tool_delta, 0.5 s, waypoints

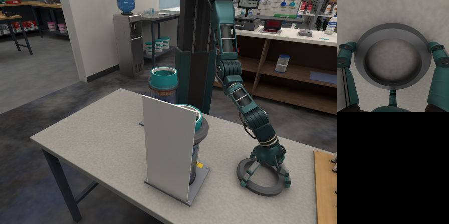R 359 605 508, 0 100 0, -86 0 51, 148, tips 0 -91 148, 79 45 148, -78 45 148. Base. Camera 620, 1 54 84, 100 -1 0

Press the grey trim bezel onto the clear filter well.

R501500450505506503500t500531507i454474507m545474507 B500500500
